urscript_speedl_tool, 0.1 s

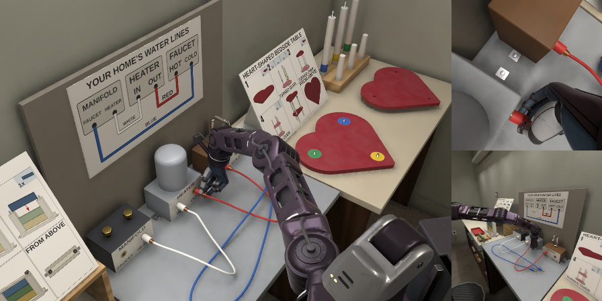R -66 1008 983, -55 68 -48, 46 73 50, 9, tips 10 29 103, 20 51 105, 4 50 105, -8 36 47, -18 35 43. Base. Camera 1056, 0 65 76, 100 0 0

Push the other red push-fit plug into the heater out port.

speedl(in_tool([0.022, -0.009, 0.000, 0.00, 0.00, 0.00]), a=5)
rq_move(255)
set_thumb([0.000, 0.000, 0.000])
set_index([0.000, 0.000, 0.000])
set_middle([0.000, 0.000, 0.000])
set_ring([0.000, 0.000, 0.000])
set_little([0.000, 0.000, 0.000])
set_base([-0.002, 0.002, -0.01])
